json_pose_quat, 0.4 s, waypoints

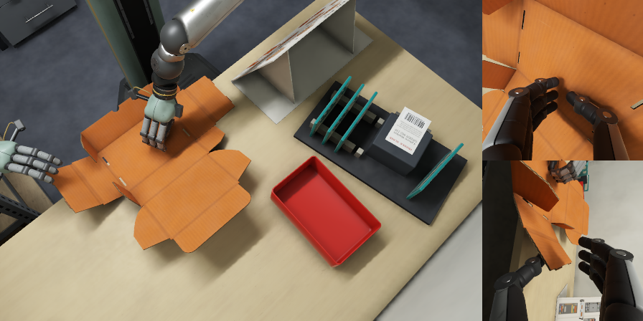R 328 -535 919, 84 45 -32, 28 14 95, 49, tips 0 -33 144, 23 33 146, 0 33 146, -23 33 146. L 415 -282 846, 19 -50 -85, -28 80 -53, 11, tips 0 15 144, 23 -15 147, 0 -15 147, -23 -15 147. Base. Camera 881 -432 1838, -25 25 -94, 71 70 -1
{"right": {"position": [0.328, -0.535, 0.919], "rotation": [0.298, 0.418, 0.695, 0.504], "gripper": 0.049, "thumb": [0.000, -0.033, 0.144], "index": [0.023, 0.033, 0.146], "middle": [0.000, 0.033, 0.146], "ring": [-0.023, 0.033, 0.146]}, "left": {"position": [0.415, -0.282, 0.846], "rotation": [0.054, -0.162, 0.947, -0.272], "gripper": 0.011, "thumb": [0.000, 0.015, 0.144], "index": [0.023, -0.015, 0.147], "middle": [0.000, -0.015, 0.147], "ring": [-0.023, -0.015, 0.147]}, "base": [0.000, 0.000, 0.000]}

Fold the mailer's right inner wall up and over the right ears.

{"right": {"position": [0.330, -0.492, 0.960], "rotation": [0.260, 0.363, 0.724, 0.527], "gripper": 0.043, "thumb": [0.000, -0.032, 0.145], "index": [0.023, 0.029, 0.146], "middle": [0.000, 0.030, 0.147], "ring": [-0.023, 0.030, 0.147]}, "left": {"position": [0.412, -0.280, 0.838], "rotation": [0.052, -0.161, 0.948, -0.268], "gripper": 0.032, "thumb": [0.000, 0.035, 0.149], "index": [0.023, -0.014, 0.147], "middle": [0.000, -0.014, 0.147], "ring": [-0.023, -0.014, 0.147]}}
